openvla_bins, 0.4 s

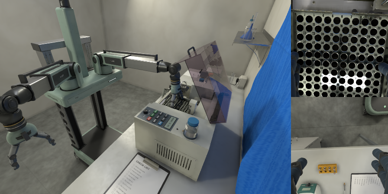R -471 238 585, 5 87 50, 53 -45 72, 121, tips 0 -70 146, 12 68 147, -12 68 146. L 213 42 931, 16 87 47, -53 48 -70, 126, tips 0 79 139, 12 -81 144, -12 -81 145. Camera 760, 1 -85 -53

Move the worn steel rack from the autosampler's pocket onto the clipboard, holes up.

128 128 128 128 128 128 245 128 128 128 128 128 128 128 128 128 128 128 128 128 128 128 255 128 128 128 128 130 130 128 129 129
